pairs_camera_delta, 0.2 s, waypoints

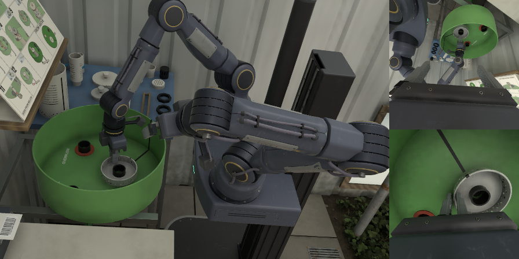R -272 96 1335, -13 77 62, 45 61 -65, 11. L -51 -1 895, -36 14 92, -91 16 -38, 110. Base. Camera 1749, 13 -77 -63

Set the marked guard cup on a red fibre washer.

R: position x=+0 y=+0 z=+0 rotation rx=+0.1 ry=-0.1 rz=+0.1 grip=+12 | L: position x=+0 y=+0 z=+0 rotation rx=-0.1 ry=+0.0 rz=+0.0 | base forward=+0 left=+0 turn_left=+0.0
